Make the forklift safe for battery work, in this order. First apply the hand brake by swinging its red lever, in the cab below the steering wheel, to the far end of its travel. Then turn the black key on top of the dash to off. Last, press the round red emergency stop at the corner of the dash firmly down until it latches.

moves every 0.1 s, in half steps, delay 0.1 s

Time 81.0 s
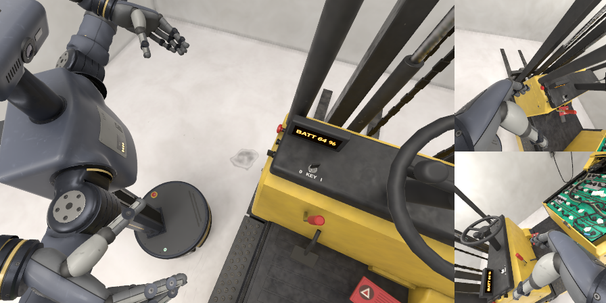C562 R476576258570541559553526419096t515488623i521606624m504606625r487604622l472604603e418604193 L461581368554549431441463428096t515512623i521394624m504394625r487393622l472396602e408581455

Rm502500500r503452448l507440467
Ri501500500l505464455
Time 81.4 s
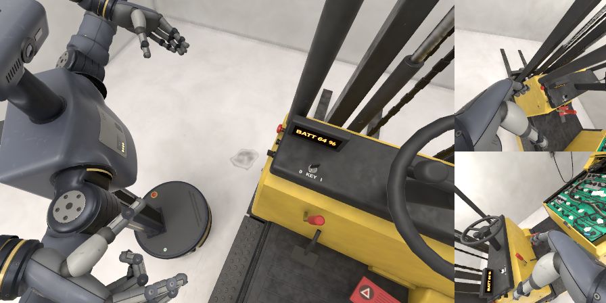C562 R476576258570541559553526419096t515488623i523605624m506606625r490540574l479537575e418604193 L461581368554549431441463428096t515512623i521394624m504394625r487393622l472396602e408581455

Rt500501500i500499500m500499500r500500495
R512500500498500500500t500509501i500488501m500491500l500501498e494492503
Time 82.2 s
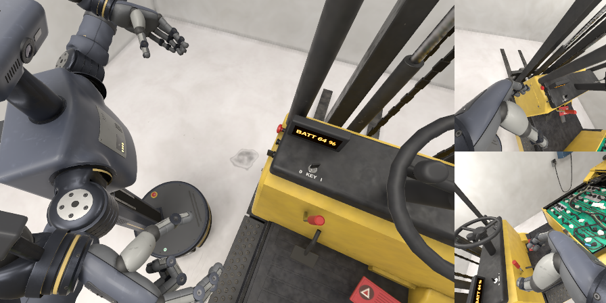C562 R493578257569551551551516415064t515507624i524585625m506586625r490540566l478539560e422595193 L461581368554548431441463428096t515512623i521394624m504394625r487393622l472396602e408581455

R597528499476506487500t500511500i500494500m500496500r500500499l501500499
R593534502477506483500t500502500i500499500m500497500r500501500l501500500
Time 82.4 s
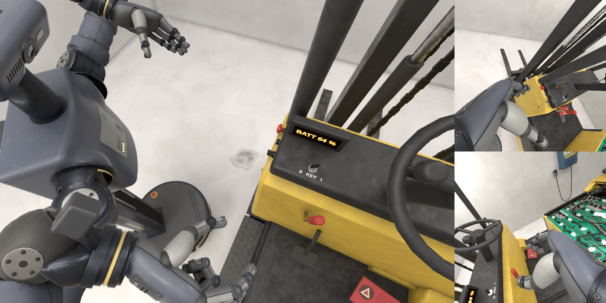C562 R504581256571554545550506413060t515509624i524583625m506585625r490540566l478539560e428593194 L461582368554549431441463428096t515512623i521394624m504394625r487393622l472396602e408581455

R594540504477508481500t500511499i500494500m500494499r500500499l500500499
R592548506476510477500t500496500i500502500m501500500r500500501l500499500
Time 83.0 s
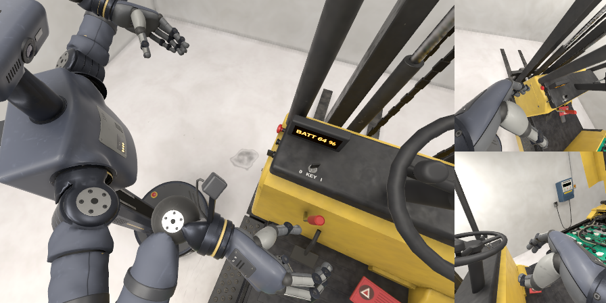C562 R535597258586546523538474411055t515512624i524582625m506582625r490540566l479538559e453601198 L461582368554549431441463428096t515512623i521394624m504394625r487393622l472396602e408581455

R543594518497530482500e580632561
R528596524505532491500e567620569
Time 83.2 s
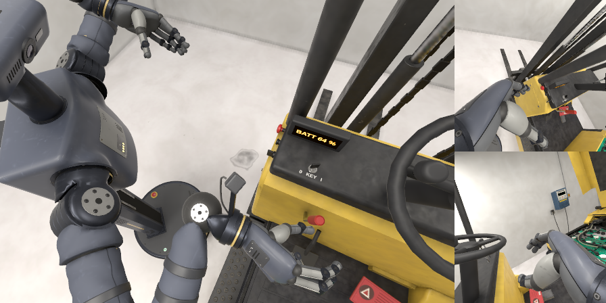C562 R542606258591539514528467410055t515512624i524582625m506582625r490540566l479539559e464616203 L461582368554549431441463428096t515512623i521394624m504394625r487393622l472396602e408581455

R517594530510530500500e554610577
R510584537515524508500e530634593
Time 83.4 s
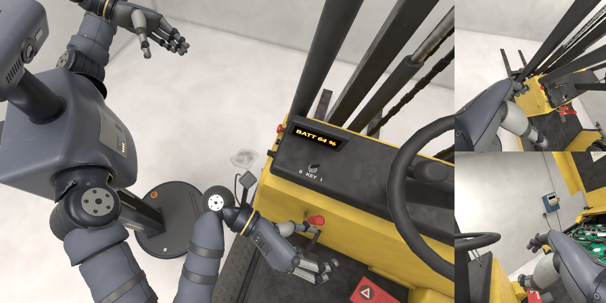C562 R545616260593536503515468407055t515512624i524582625m506582625r490540567l479539559e471629210 L461582368554549431441463428096t515512623i521394624m504394625r487393622l472396602e408581455

R503572536518516511500e504650607
R501568532519512515500e486634609
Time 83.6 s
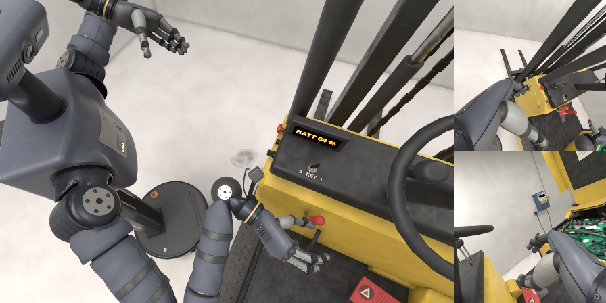C562 R547626264592538497507473404055t515512624i524582625m506582625r490540567l479539559e475643220 L461582368554549431441463428096t515512623i521394624m504394625r487393622l472396602e408581455

R500568542521508521500e485612618
R500568557526504524500e485590626
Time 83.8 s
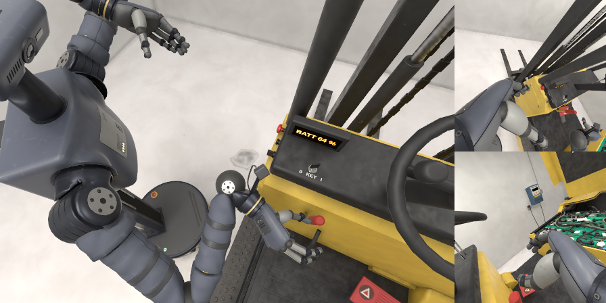C562 R547634268590544495504481402056t515512624i524582625m506582625r490540567l479539559e474658232 L461582368554549431441463428096t515512623i521394624m504394625r487393622l472396602e408581455

R502556554523500521500e484564608
R502536540519498515500e486538579
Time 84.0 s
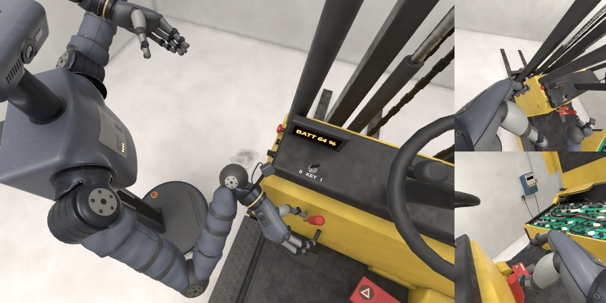C562 R546642274585553498504491400056t515512624i524582625m506582625r490540567l479539559e472669246 L461581368554549431441463428096t515512623i521394624m504394625r487393622l472396602e408581455

R499520522511498508500e492520544
Re498506514
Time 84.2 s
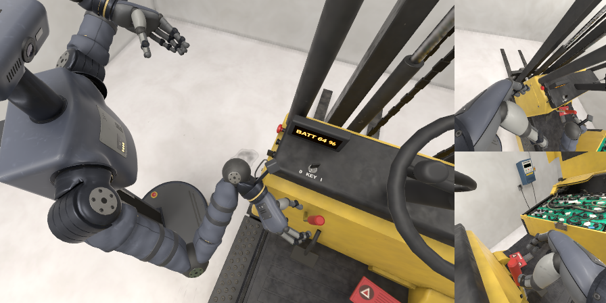C562 R547646279581558503505498400056t515512624i524582625m506582625r490540567l479539559e470673255 L461582369554549431441463428096t515512623i521394624m504394625r487393622l472396602e408581455

R500500498500500500500
hold
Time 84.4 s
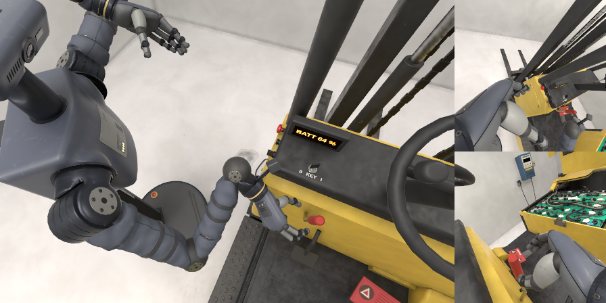C562 R546647280581559504505500400056t515512624i524582625m506582625r490540567l479539559e470674257 L461582368554549431441463428096t515512623i521394624m504394625r487393622l472396602e408581455

Rt500503500i500498500m500498500
R512508502t500505500i500495500m500495500e494506511
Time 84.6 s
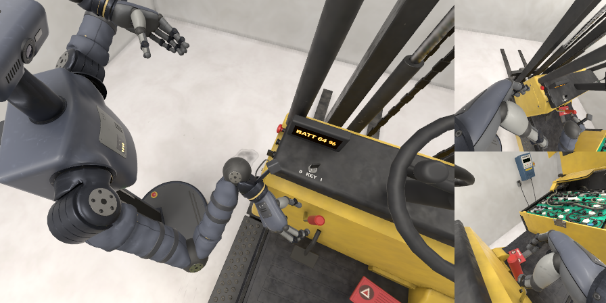C562 R547647279581559504505500400056t515512624i524582625m506582625r490540567l479539559e470674257 L461581368554549431441463428096t515512623i521394624m504394625r487393622l472396602e408581455

R529520502t500505500i500495500e488514526
R543530502t500504500i500495500m500495500e486518539
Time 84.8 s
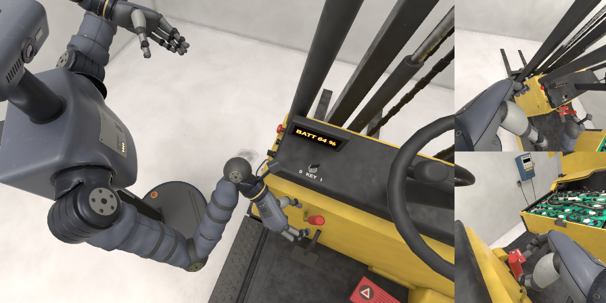C562 R548648280581559504505500400051t515514624i524580625m506580625r490540567l479539559e470675258 L461581368554549431441463428096t515512623i521394624m504394625r487393622l472396602e408581455

R549534501t500504500i500495500m500495500e490514538
R551536500t500504500i500495500m500495500
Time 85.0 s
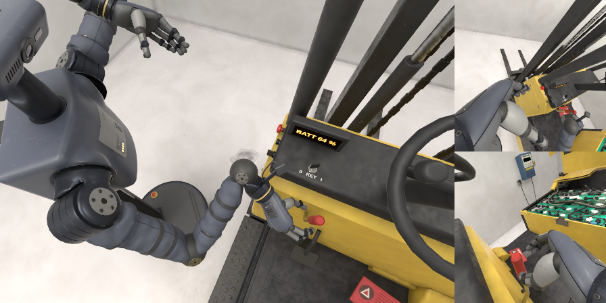C562 R552651280581559504505500400045t515517624i524577625m506577625r490540567l479539559e468677262 L461582368554549431441463428096t515512623i521394624m504394625r487393622l472396602e408581455

R549534501t500504500i500495500m500495500
R538526500t500504500i500495500m500495500
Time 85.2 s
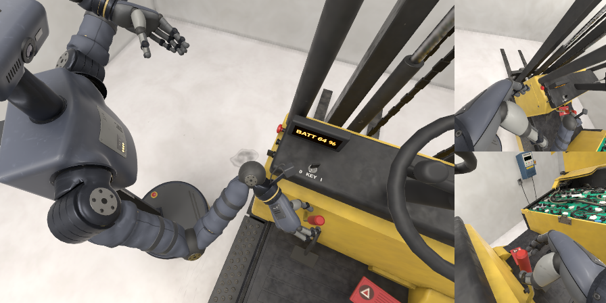C562 R558655280581559504505500400039t515519624i524573625m506573625r490540567l479539559e468677265 L461582368554549431441463428096t515512623i521394624m504394625r487393622l472396602e408581455

R524516500t500504500i500495500m500495500
R512508500t500504500i500495500m500495500
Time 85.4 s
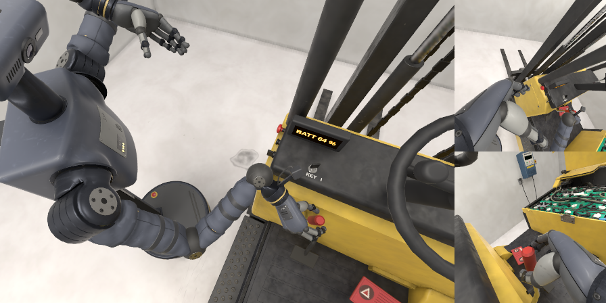C562 R563658280581559504505500400034t515522624i524570625m506570625r490540567l479539559e468677265 L461582368554549431441463428096t515512623i521394624m504394625r487393622l472396602e408581455

Rt500504500i500495500m500495500
Rt500505500i500495500m500495500
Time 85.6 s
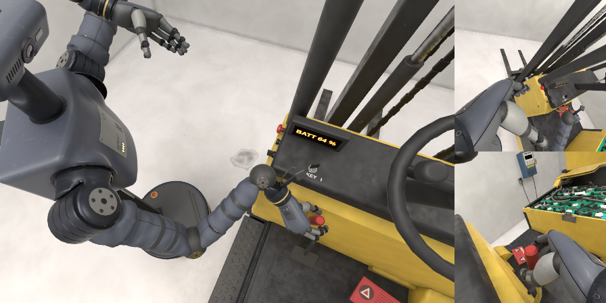C562 R564660280581559504505500400028t515524624i524567625m506567625r490540567l479539559e469677266 L461582368554549431441463428096t515512623i521394624m504394625r487393622l472396602e408581455

Rt500505500i500495500m500495500
Rt500505500i500495500m500495500
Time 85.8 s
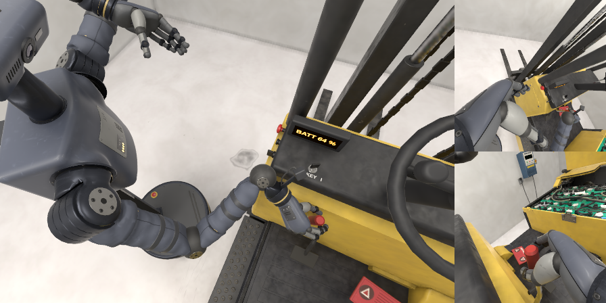C562 R564659280581559504505500400022t515527625i524564626m506564625r490540567l479539559e469677266 L461582368554549431441463428096t515512623i521394624m504394625r487393622l472396602e408581455

Rt500505500i500494500m500495500
Rt499505500i500494500m501500500
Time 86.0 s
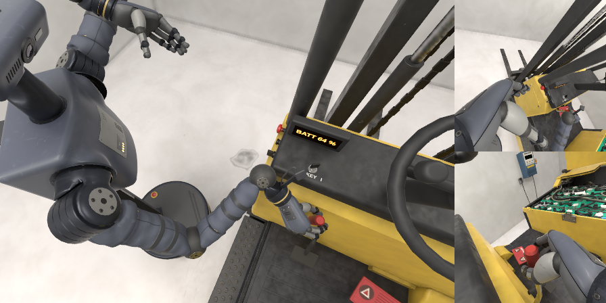C562 R564659280581559504505500400016t516530625i524560626m506561626r490540567l479539559e469677266 L461582368554549431441463428096t515512623i521394624m504394625r487393622l472396602e408581455

Rt499500500i500494500
Rt500512496i499494498m500493497r500500499
